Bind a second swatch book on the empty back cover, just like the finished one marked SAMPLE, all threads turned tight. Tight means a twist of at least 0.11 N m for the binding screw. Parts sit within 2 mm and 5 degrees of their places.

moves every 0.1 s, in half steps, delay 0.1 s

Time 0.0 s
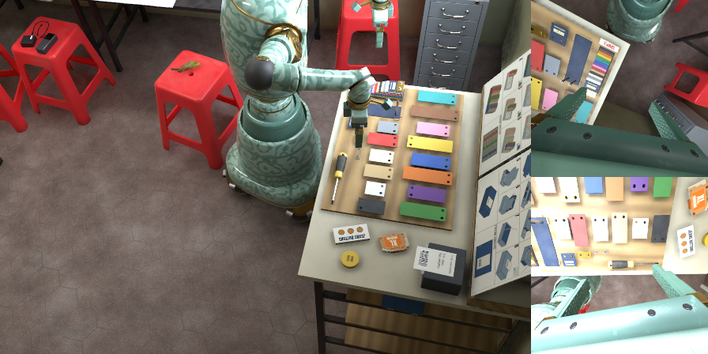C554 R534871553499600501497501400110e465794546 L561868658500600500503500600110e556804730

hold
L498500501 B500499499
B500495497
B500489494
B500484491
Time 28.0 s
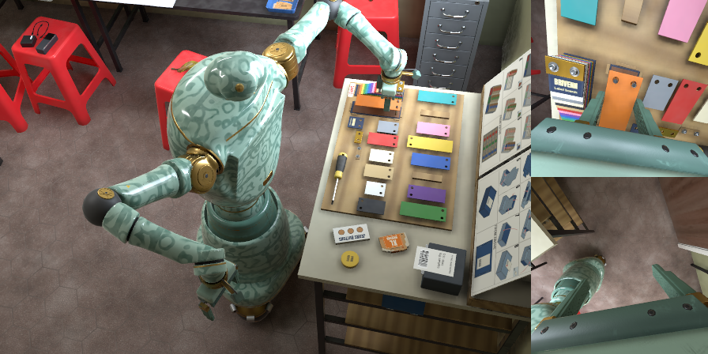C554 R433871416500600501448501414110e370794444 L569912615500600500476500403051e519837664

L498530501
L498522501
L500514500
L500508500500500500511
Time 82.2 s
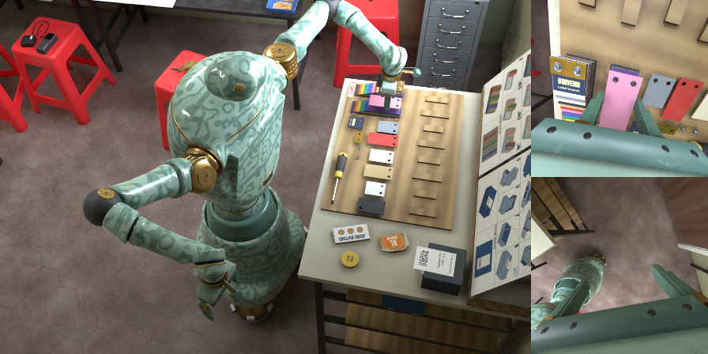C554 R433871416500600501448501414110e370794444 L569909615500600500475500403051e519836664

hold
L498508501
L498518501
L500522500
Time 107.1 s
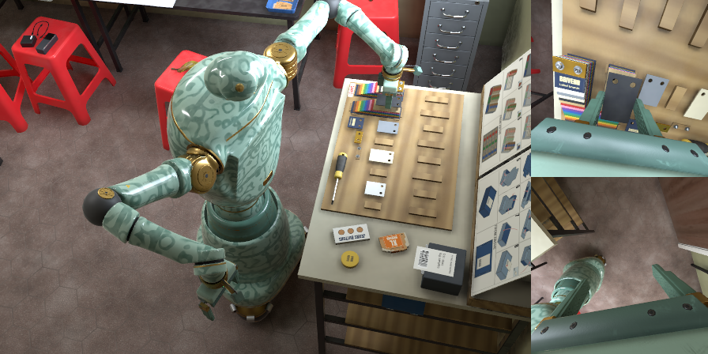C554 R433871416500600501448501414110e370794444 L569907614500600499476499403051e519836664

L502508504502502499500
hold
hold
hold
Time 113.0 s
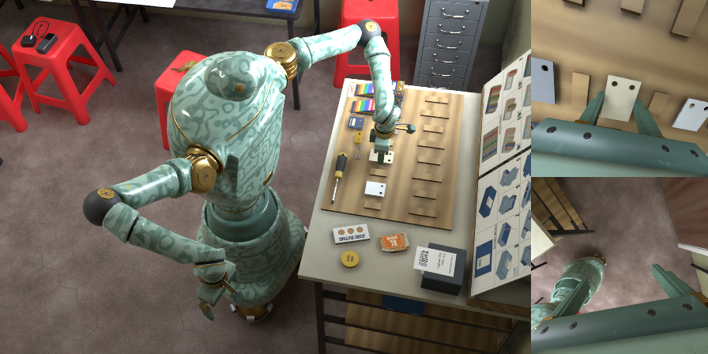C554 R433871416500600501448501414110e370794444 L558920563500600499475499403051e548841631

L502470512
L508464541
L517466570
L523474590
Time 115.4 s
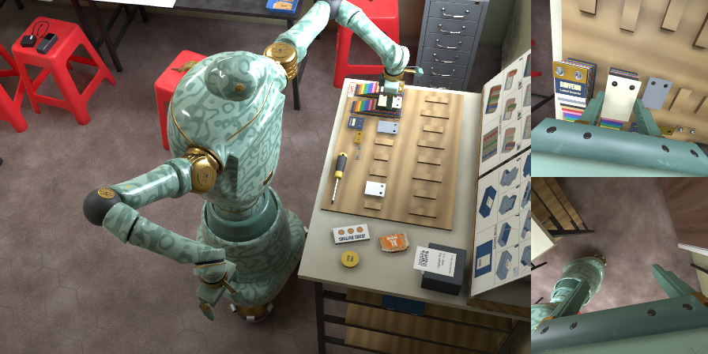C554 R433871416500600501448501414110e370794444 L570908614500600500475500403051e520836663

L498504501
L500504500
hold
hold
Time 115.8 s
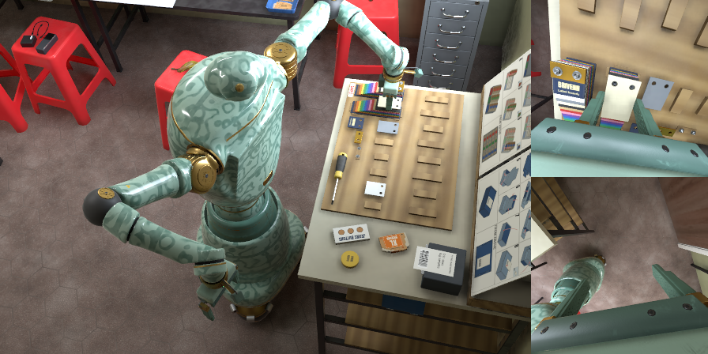C554 R433871416500600501448501414110e370794444 L570909614500600500475500403051e520836663

hold
L498506501
L498514501
L500512500
L500508500500498500511
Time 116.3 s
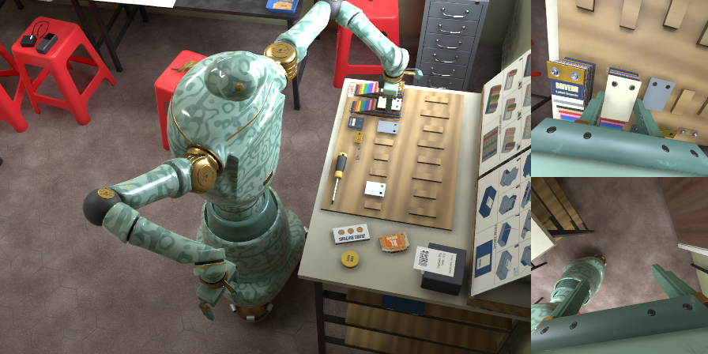C554 R433871416500600501448501414110e370794444 L570911614500600500475500403051e520836663

L500504500
hold
hold
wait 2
L500484500
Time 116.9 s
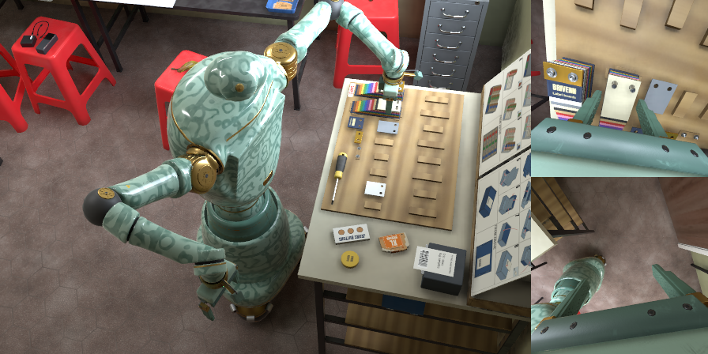C554 R433871416500600501448501414110e370794444 L570912614500600500476500403062e521837663

L498470496
L495464473
L491466446
L489484424
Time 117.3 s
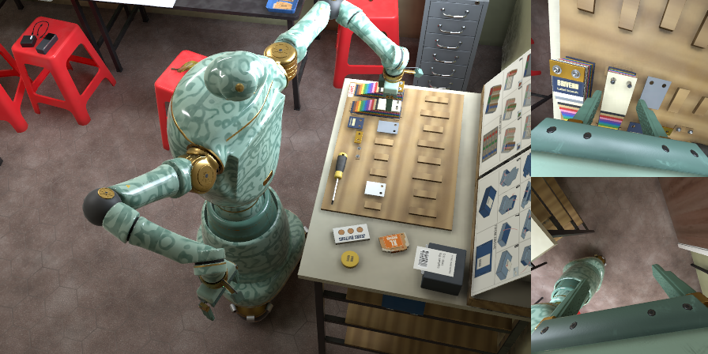C554 R433871416500600501448500414110e370794444 L570906610500600500476500403062e522836662

L485510417500502500494
L489532438e541502467
L494542467e526500477
L498536488
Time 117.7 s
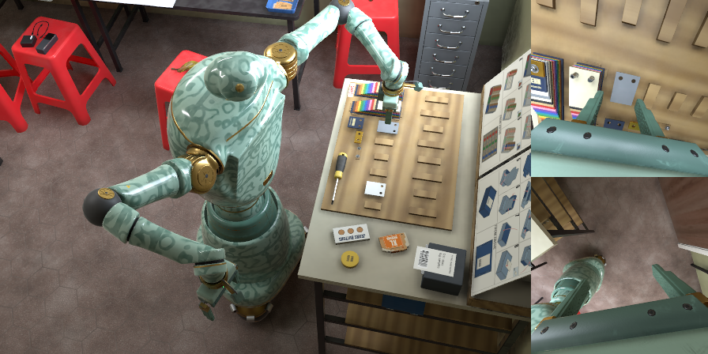C554 R433871416500600501448500414110e371794444 L568909595500600500475500403056e531837655

L498528496
L498516501
L499508503
hold
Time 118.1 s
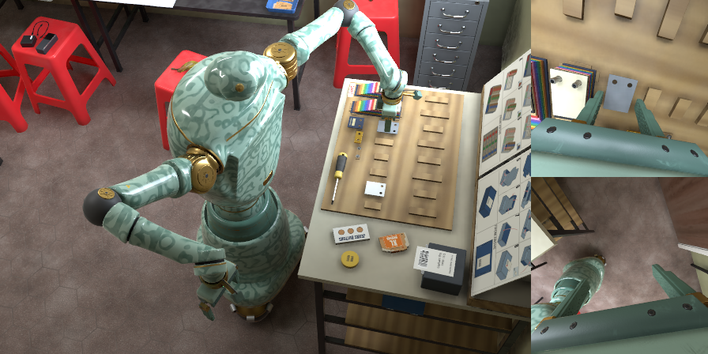C554 R433871416500600501448501414110e370794444 L567915594500600500475500403056e532837654

L500500500
hold
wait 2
L500508500
L500516500
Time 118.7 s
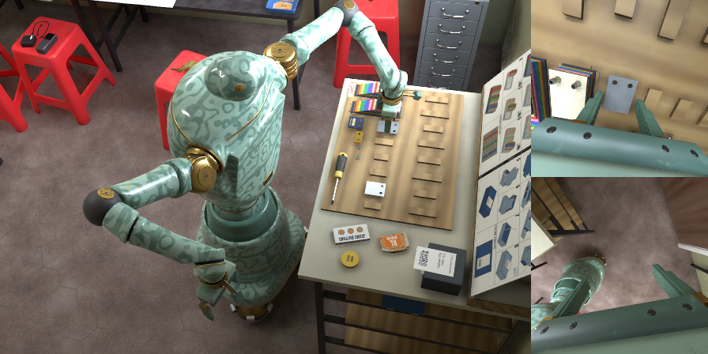C554 R433871416500600501448501414110e370794444 L567915594500600500475500403056e532838653

L500518500
L500514500
L498510501
L500506500
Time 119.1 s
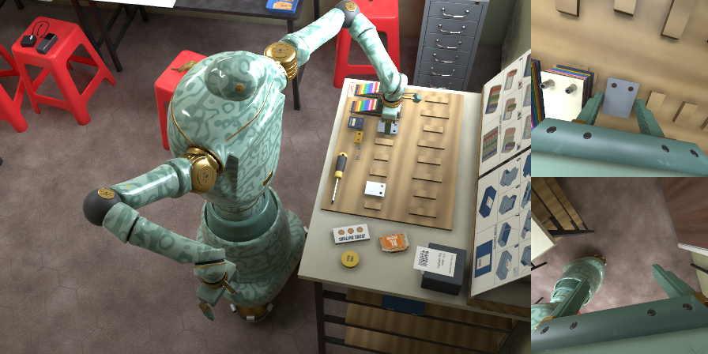C554 R433871416500600501448501414110e370794444 L567919594500600500475500403056e533838653

L500504500
hold
hold
L500498500500500500486
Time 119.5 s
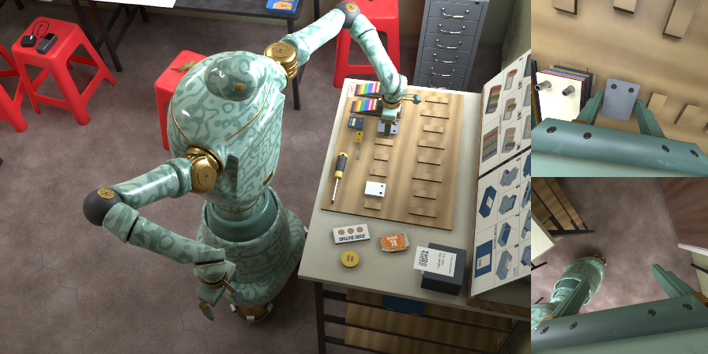C554 R433871416500600501448501414110e370794444 L567920594500600500475500403056e533838653

hold
hold
hold
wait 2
L498486501
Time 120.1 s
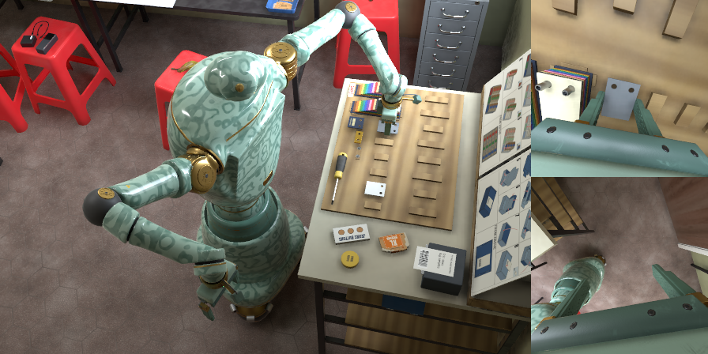C554 R433871416500600501448501414110e370794444 L567920594500600500475500403051e533838652

L499468503
L501444506
L504430516
L510442544
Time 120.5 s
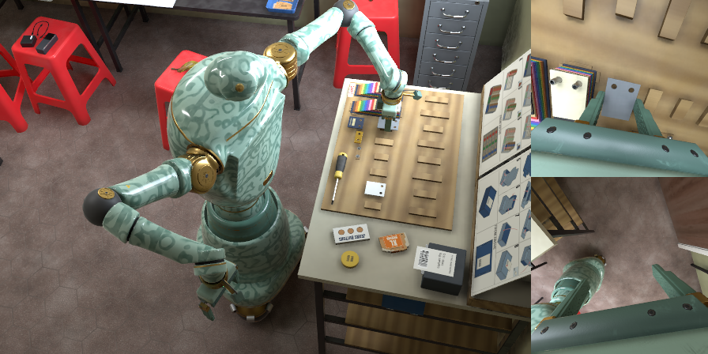C554 R433871416500600501448501414110e370794444 L568911595501600500475500403051e530837656

L514466572
L516488577
L513502568
L509510543
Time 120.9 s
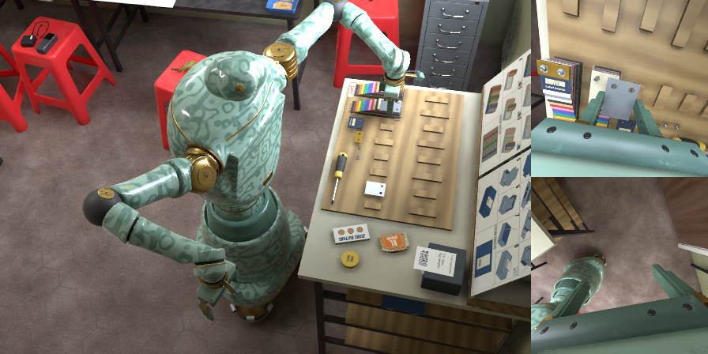C554 R433871416500600501448501414110e370794444 L571905609500600499475499403051e521836662

L505512522
L500510509
L499508503
hold
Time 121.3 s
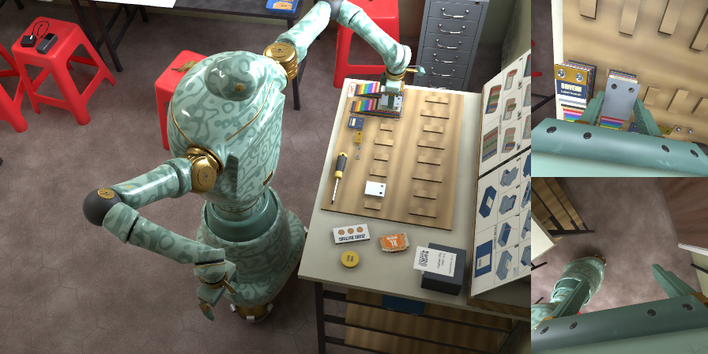C554 R433871416500600501448501414110e370794444 L571907614500600500475500403051e520836663

hold
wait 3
L498502501
L498504501
L498506501
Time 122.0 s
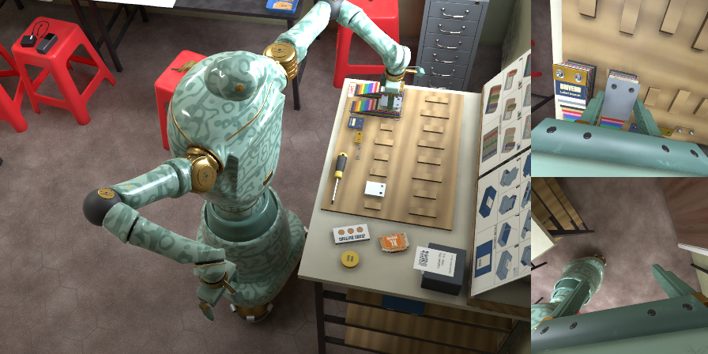C554 R433871416500600501448501414110e370794444 L571908614500600500475500403051e520836663

hold
L499504498
L499504498
hold
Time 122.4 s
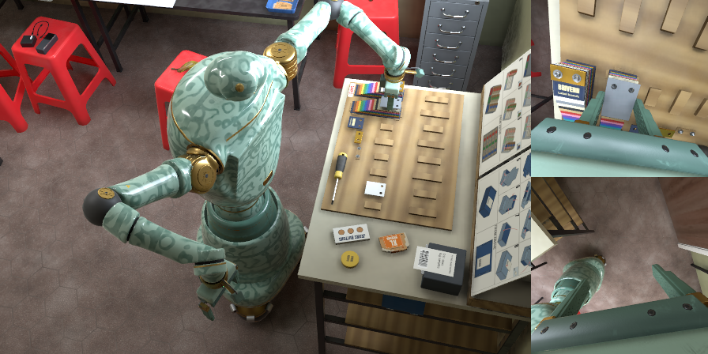C554 R433871416500600501448501414110e370794444 L571909614500600500475500403051e521836663

hold
hold
L500504500
L501510502
L500510500
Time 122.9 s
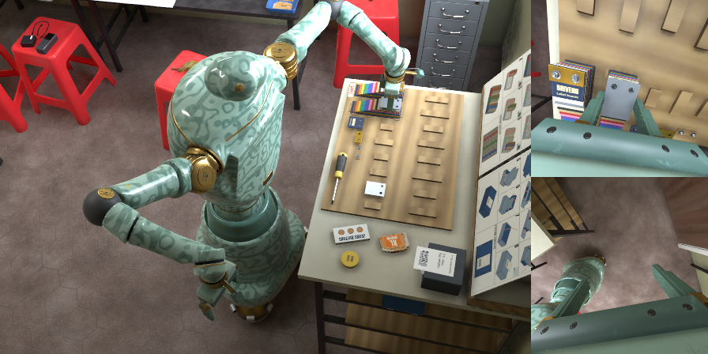C554 R433871416500600501448501414110e370794444 L571910614500600500475500403051e521836663

L500506500500500500511
hold
hold
hold
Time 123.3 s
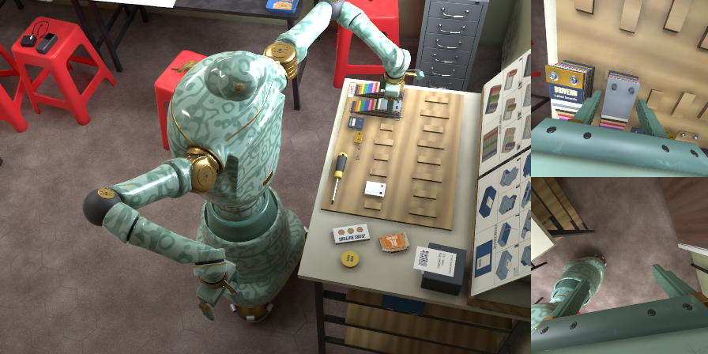C554 R433871416500600501448501414110e370794444 L571911614500600500475500403062e521837662

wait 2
L498484496
L496468488
L488464461
L481470431
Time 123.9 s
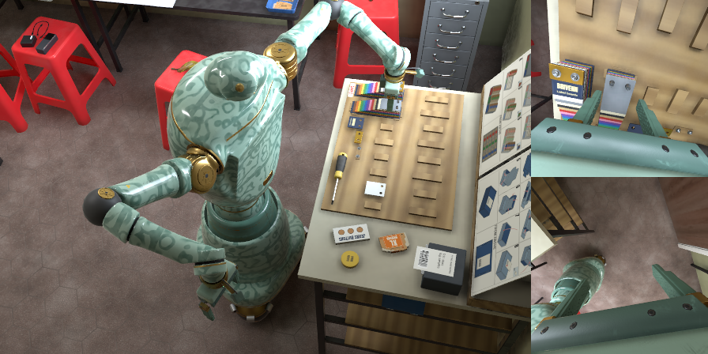C554 R433871416500600501448500414110e370794444 L570906610500600500475500403062e522836662

L476484408
L471498400500500500494
L470506398e558496447
L470506398e561490436
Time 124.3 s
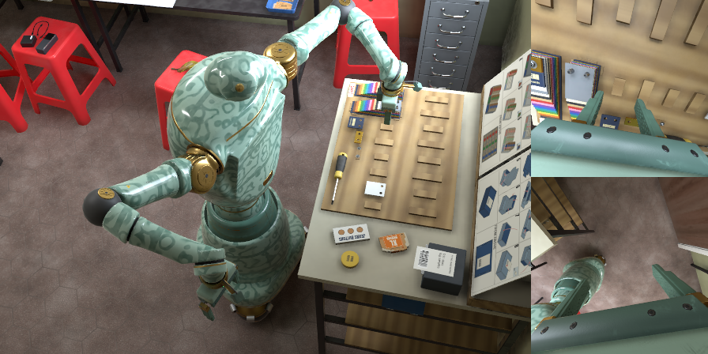C554 R433871416500600501448500414110e371794444 L565905589500600500475500403056e533836653

L472504397e558496430
L472506397e556500422
L472506397e552500415
L472506397e548498411
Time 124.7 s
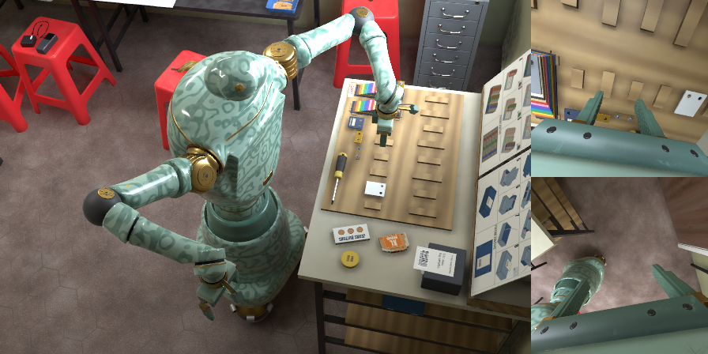C554 R433871416500600501448500414110e371794444 L559906566500600501475501403056e546835635

L472506397
L473506399
L470506398
L471508400
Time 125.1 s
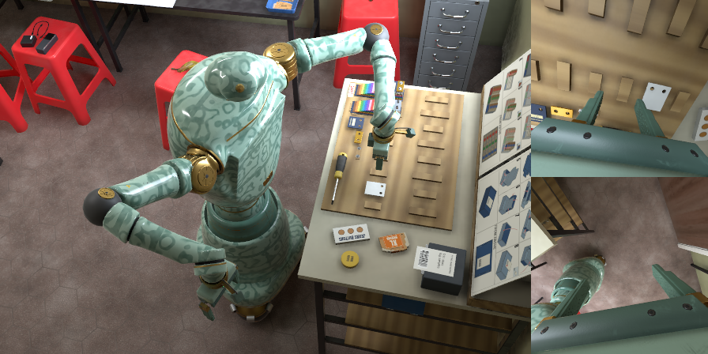C554 R433871416500600501448500414110e371794444 L553908543500600501475501403056e554835613

L478516416
L484526440
L492530468
L497524490
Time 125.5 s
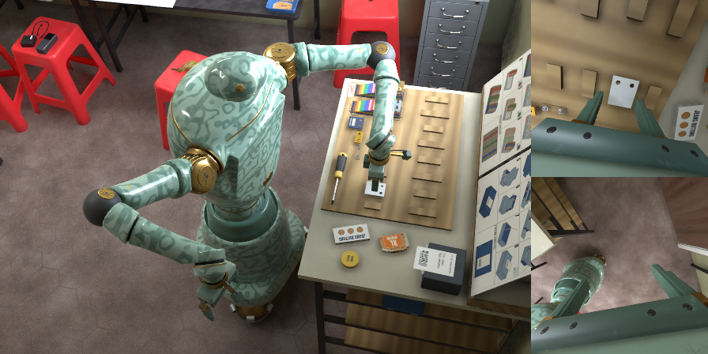C554 R433871416500600501448500414110e371794444 L549913530500600500475500403056e555839599

L499514498
L500508500
hold
hold
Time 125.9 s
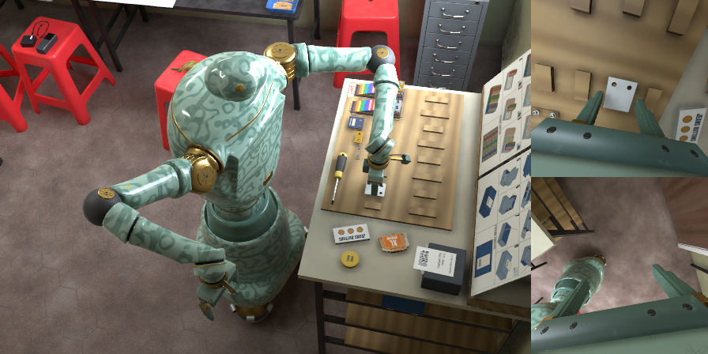C554 R433871416500600501448501414110e370794444 L549915529500600500475500403056e555840599

hold
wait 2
L500508500
L501514502499500498500
L499516503
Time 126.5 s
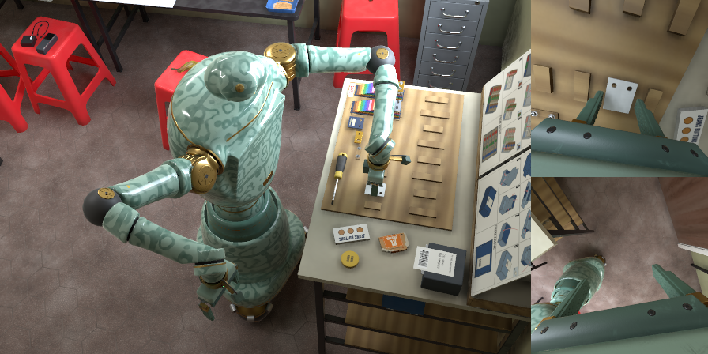C554 R433871416500600501448501414110e370794444 L549917529501600500475500403056e555841599

L498514501
L500512500
L500508500
hold
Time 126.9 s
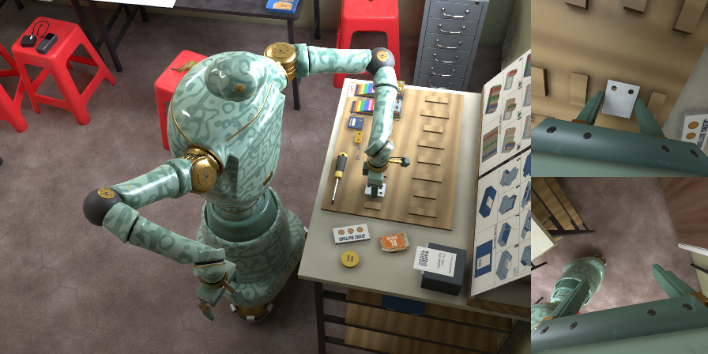C554 R433871416500600501448501414110e370794444 L549919529501600500475500403056e555843599

hold
L500498500500500500486
hold
hold
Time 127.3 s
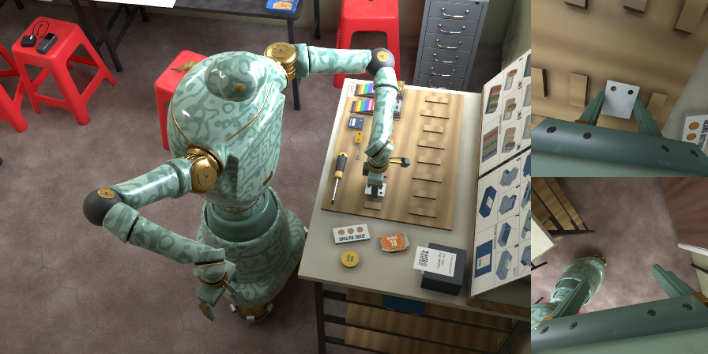C554 R433871416500600501448501414110e370794444 L549920529501600500475500403051e555843599

L498500501
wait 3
L500484504
L502470512
L511468542
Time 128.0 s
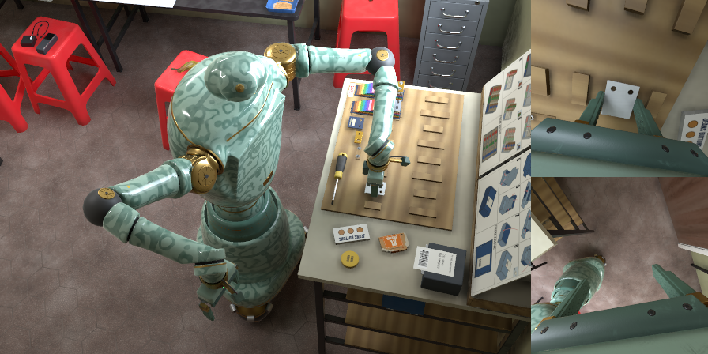C554 R433871416500600501448501414110e371794444 L549917530501600499475500403051e555842599

L520472571
L526480591
L527486597e480484594
L528490599
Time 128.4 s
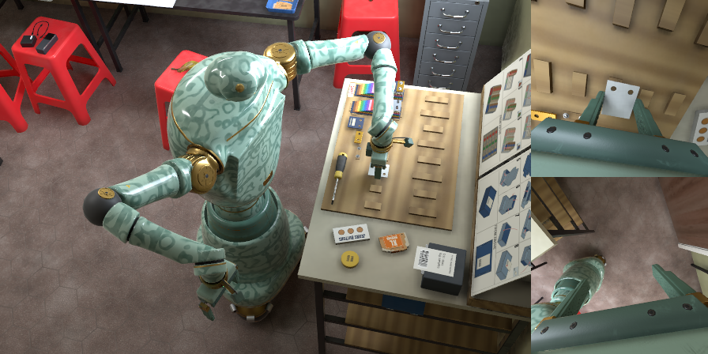C554 R433871416500600501448501414110e370794444 L554912546501600499475499403051e554839614

L526490600
L527490601
L529490600
L528490599
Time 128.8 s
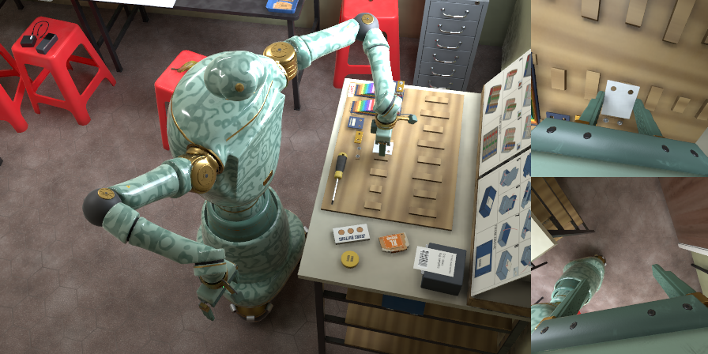C554 R433871416500600501448501414110e370794444 L561910570501600499475499403051e544837639

L528490599
L529490600
L528490599
L526488600
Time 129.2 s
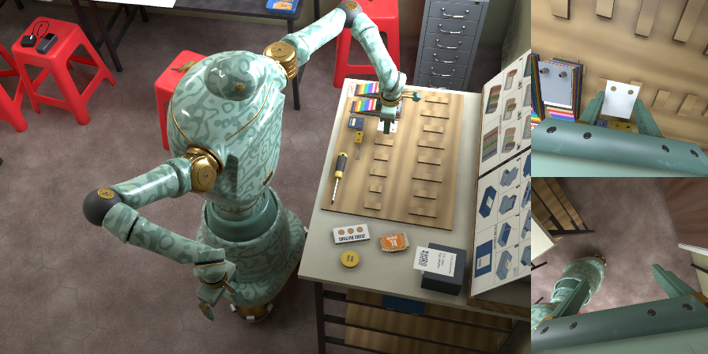C554 R433871416500600501448501414110e370794444 L567908592501600499475499403051e532836654

L527488597501500502500
L525490584
L519494569
L513502545
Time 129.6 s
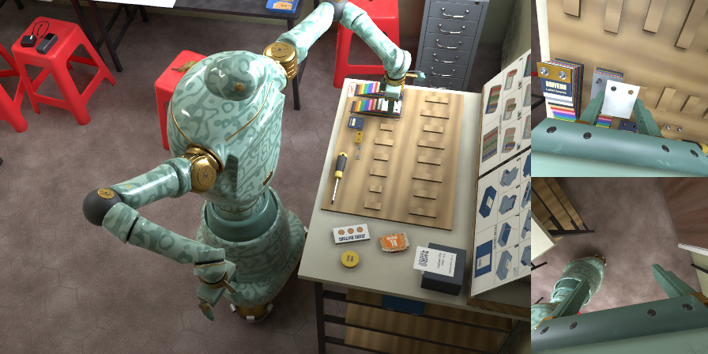C554 R433871416500600501448501414110e370794444 L571906611500600499475499403051e522836662

L506508524
L503508510
L499506503
hold
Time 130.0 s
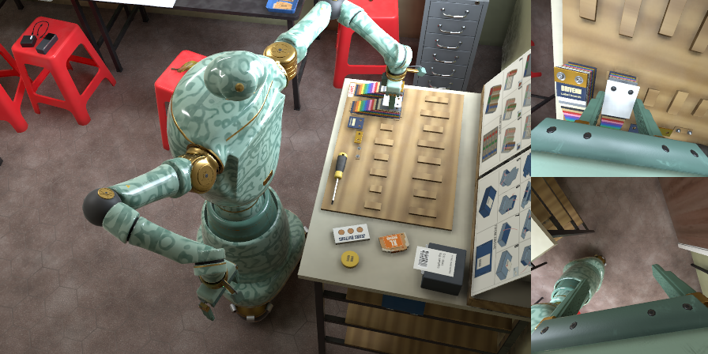C554 R433871416500600501448501414110e370794444 L572907614500600500475500403051e521836663

hold
L500500500
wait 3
L500502500
L499504498
L498506501
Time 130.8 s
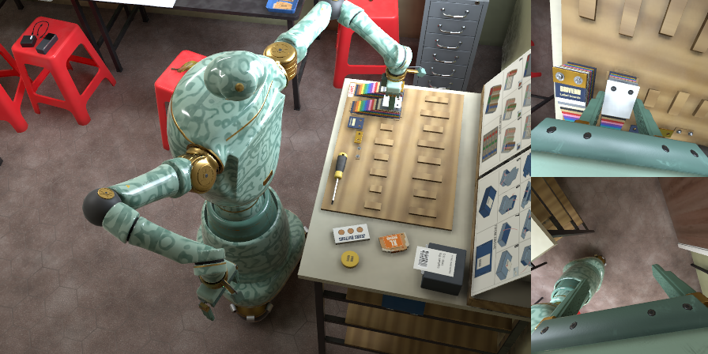C554 R433871416500600501448501414110e370794444 L572908614500600500475500403051e521836662

L498504501
L500504500
L500504500
hold
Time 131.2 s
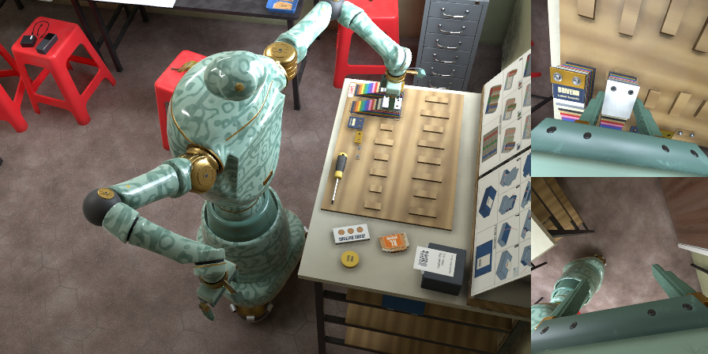C554 R433871416500600501448501414110e370794444 L572909614500600500475500403051e522836662

hold
hold
L500502500
L500504500
L498504501
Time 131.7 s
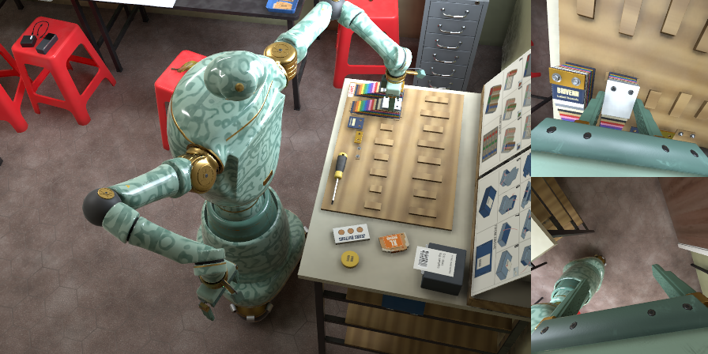C554 R433871416500600501448501414110e370794444 L572910614500600500475500403051e522836662

L498504501500498500511
hold
hold
hold
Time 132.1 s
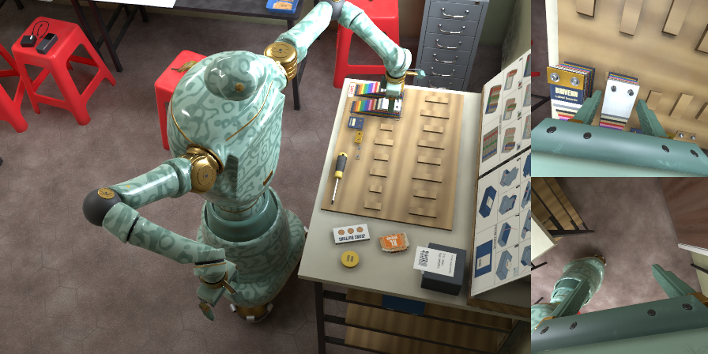C554 R433871416500600501448501414110e370794444 L572911614500600500476500403062e522836662

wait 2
L492486498
L478476493
L447486481
L417502472e472504515
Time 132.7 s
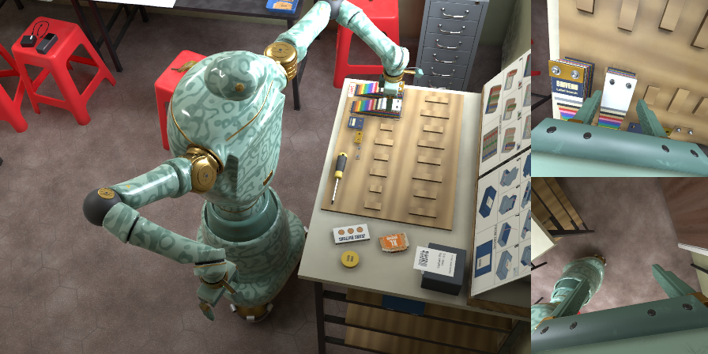C554 R433871416500600501448501414110e370794444 L569908612500600500476500403062e520836663

L402510466500502500500e472506515
L400514465e479504511
L408516468e488500507
L425518474501500502494e496500502
